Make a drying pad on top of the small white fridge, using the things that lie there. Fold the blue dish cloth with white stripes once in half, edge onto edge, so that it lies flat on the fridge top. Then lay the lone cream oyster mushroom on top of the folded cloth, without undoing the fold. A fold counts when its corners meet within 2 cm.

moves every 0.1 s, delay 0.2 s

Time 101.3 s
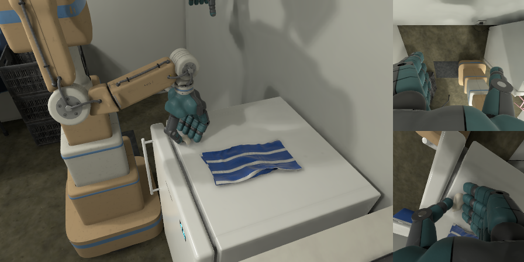C540 R489658430497600498570504571023t500473681i543521684m514521684r486521684l457521684e415603406 L511601602500600500534500406156t500597680i543407683m514407683r486407683l457407683e433563592

Ri500494500l500494500
Rm500501500
hold
Rt500500499
Ri500493499l500493499
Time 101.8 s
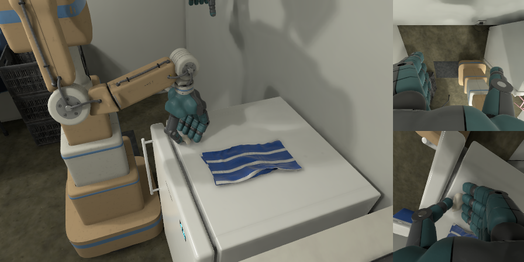C540 R489658430497600498570503571022t500472681i543520684m514520684r486520684l457520684e415603406 L511601602500600500534500406156t500597680i543407683m514407683r486407683l457407683e433563592

hold
Rt500503499i500498499m500498499r500498499l500498499
Rt500506499i500497499m500497499r500497499l500497499
hold
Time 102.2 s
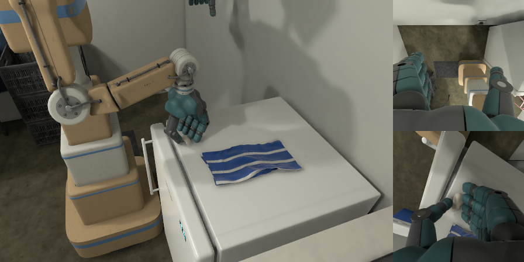C540 R489658430497600498570503571022t500472680i543519684m514520684r486520684l457519684e415603406 L511601602500600500534500406156t500597680i543407683m514407683r486407683l457407683e433563592

hold
hold
R502503505499499500500m500497499r500497499
R504503507499498500500
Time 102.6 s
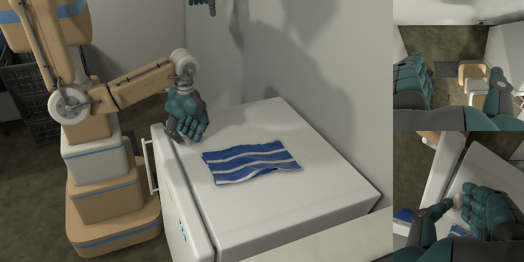C540 R489658430497600498570504571020t500473680i543519684m514519684r486519684l457519684e415603406 L511601602500600500534500406156t500597680i543407683m514407683r486407683l457407683e433563592

R506503509500497500500
R507503511500496500500
R507503513500494500500
R507503514500491500500
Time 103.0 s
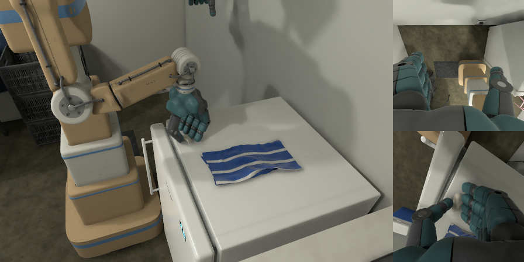C540 R491658431497600497568504573020t500473680i543519684m514519684r486519684l457519684e416604408 L511601602500600500534500406156t500597680i543407683m514407683r486407683l457407683e433563592

R506504514499489500500
R506504516500487499500
R507503517500485499500
R507503519500483500500
